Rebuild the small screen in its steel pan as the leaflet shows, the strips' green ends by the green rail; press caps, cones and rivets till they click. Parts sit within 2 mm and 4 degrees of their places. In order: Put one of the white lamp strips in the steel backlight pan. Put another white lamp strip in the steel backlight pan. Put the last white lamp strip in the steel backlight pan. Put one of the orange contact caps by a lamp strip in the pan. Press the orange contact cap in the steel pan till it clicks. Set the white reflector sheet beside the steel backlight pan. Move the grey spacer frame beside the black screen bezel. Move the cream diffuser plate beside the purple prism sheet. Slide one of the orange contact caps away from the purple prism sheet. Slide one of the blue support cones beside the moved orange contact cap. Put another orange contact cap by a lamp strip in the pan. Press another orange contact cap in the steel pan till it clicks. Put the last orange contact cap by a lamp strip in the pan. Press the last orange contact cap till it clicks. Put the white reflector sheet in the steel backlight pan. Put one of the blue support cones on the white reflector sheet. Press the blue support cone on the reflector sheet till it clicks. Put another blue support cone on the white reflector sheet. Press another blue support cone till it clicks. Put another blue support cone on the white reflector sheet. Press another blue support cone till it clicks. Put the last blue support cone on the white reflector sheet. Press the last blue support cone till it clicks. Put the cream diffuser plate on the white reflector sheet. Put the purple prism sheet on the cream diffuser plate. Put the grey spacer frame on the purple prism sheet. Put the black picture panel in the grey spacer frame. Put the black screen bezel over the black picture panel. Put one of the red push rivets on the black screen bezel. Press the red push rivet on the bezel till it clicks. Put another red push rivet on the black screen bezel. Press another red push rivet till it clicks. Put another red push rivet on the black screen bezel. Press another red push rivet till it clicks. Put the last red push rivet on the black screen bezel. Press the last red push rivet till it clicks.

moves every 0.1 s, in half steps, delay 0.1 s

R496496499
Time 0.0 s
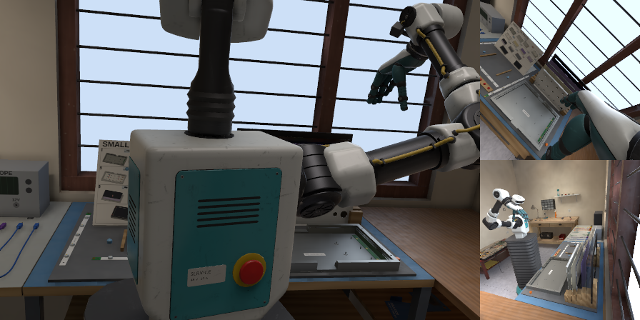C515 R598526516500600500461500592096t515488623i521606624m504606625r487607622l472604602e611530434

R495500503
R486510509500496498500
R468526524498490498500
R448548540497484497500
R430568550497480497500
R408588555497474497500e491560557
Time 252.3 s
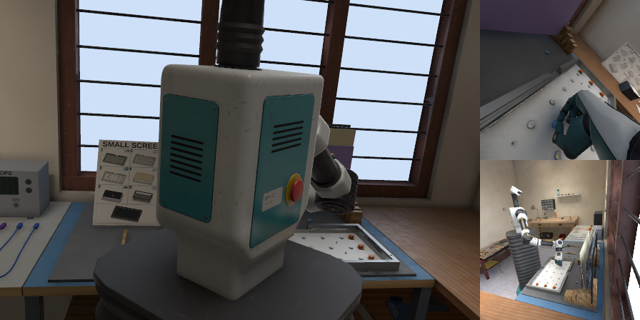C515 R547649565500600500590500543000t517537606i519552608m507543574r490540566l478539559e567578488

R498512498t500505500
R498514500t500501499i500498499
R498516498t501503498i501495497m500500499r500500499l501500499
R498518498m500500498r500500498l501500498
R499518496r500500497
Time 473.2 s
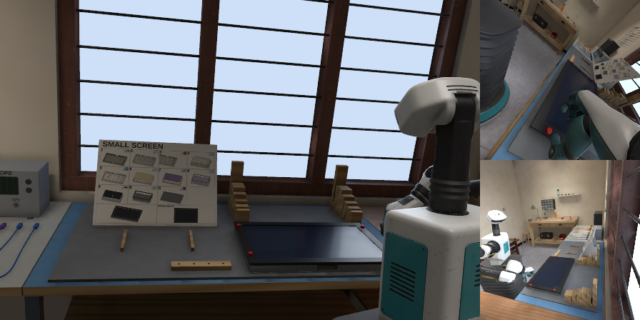C515 R633629543495600500402495483032t515515613i516581615m506543575r490540565l479539559e704562492

R503422476t500496502
R502440482
R501460488t501499500
R500480492t501500500
R499490496
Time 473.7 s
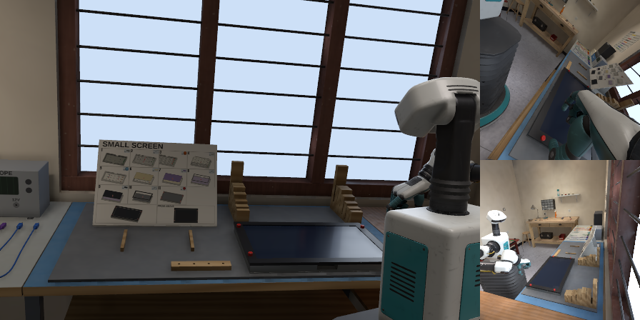C515 R634614539496600500402496483039t515509615i515584616m506543575r490540566l479539559e708562487

hold
hold
R498498498
hold
hold
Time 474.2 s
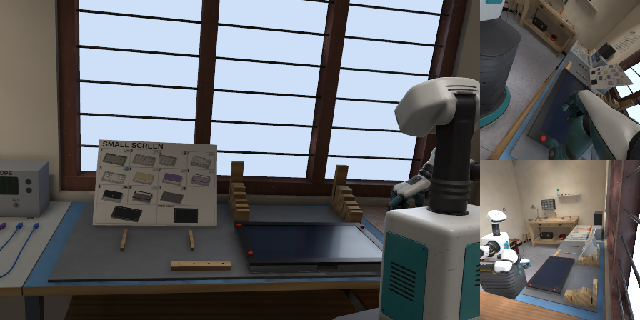C515 R634613539496600499402496483039t515509616i515584616m506543575r490540566l479539559e708562487

hold
hold
hold
hold
hold
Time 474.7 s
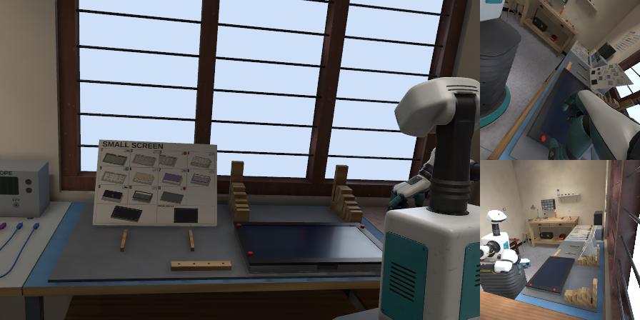C515 R634613539496600499402495483039t515509616i515584616m506543575r490540566l479539559e708562487

done
